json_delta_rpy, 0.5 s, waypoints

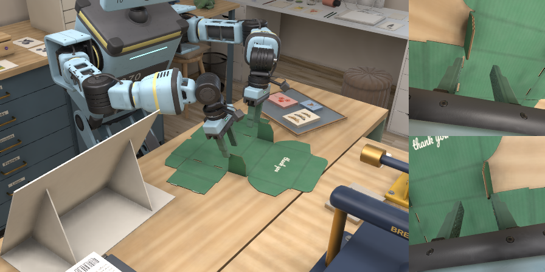R 674 -105 74, 20 25 -95, 30 -94 -19, 45. L 616 72 72, 5 -17 -98, 29 -94 17, 45. Base. Camera 1446 -962 808, -61 60 -52, 70 72 0

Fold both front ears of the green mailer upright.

{"right": {"position": {"x": -77.0, "y": -64.6, "z": -10.0}, "rotation": {"roll": -5.0, "pitch": 6.9, "yaw": 0.6}}, "left": {"position": {"x": -120.5, "y": 19.7, "z": -10.0}, "rotation": {"roll": -0.1, "pitch": 0.1, "yaw": 0.0}}, "base": {"forward": -0.1, "left": -0.1, "turn_left": 0.0}}
